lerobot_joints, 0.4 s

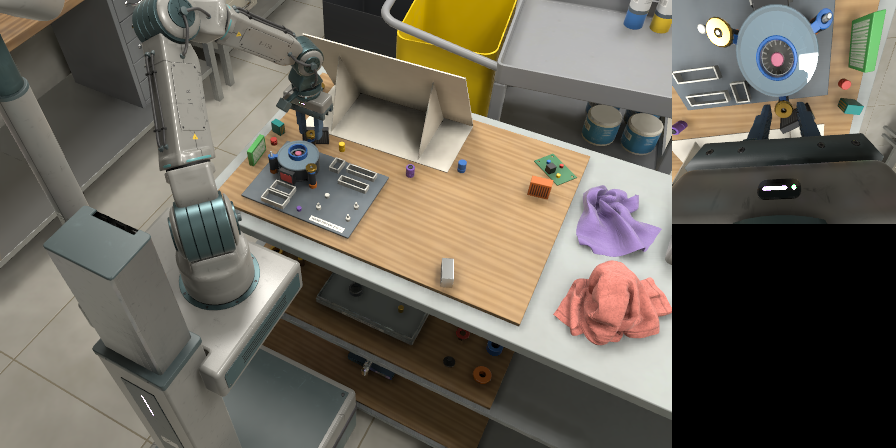R joints -47 44 -53 110 47 50 151, 536 63 101, 1 0 -100, 3 100 0, 36. Torso joints 524. Base. Camera -474 -606 1180, 55 33 -77, 48 -88 -3
{"j1.pos": -46.7, "j2.pos": 44.5, "j3.pos": -52.8, "j4.pos": 110.0, "j5.pos": 47.0, "j6.pos": 49.7, "j7.pos": 150.5, "grip.pos": 32, "t1.pos": 523.9, "forward.pos": 0.0, "left.pos": 0.0, "turn_left.pos": 0.0}

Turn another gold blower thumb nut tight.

{"j1.pos": -40.7, "j2.pos": 40.4, "j3.pos": -43.7, "j4.pos": 109.6, "j5.pos": 38.5, "j6.pos": 45.8, "j7.pos": 117.4, "grip.pos": 32, "t1.pos": 523.9, "forward.pos": -0.1, "left.pos": 0.0, "turn_left.pos": 0.0}
